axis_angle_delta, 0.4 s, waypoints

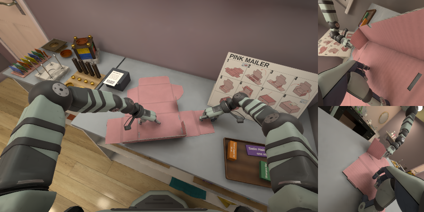R 527 -258 3, -2 17 -99, -9 98 17, 32, tips 12 9 91, 13 70 92, 6 36 63, -9 34 55. L 511 47 10, 12 2 -99, -4 100 1, 61, tips 13 11 102, 13 -90 103, 5 -36 62, -8 -34 55. Base. Head 0 54. Camera 123 -1 710, 58 0 -81, 0 -100 0

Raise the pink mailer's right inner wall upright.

right position: 0.0 0.2 -0.3; rotation: 0.52 0.85 0.01 0.1; gripper: 3.2; thumb: 0.1 0.0 0.0; index: 0.0 0.0 0.0; middle: 0.0 0.0 0.0; ring: 0.0 0.0 0.0
left position: -0.9 0.3 -2.0; rotation: 0.31 0.56 -0.77 2.3; gripper: 4.6; thumb: -0.4 -0.7 0.1; index: 1.1 0.2 0.1; middle: 0.0 0.0 0.0; ring: 0.0 0.0 0.0
base: 0.0 0.0 0.0
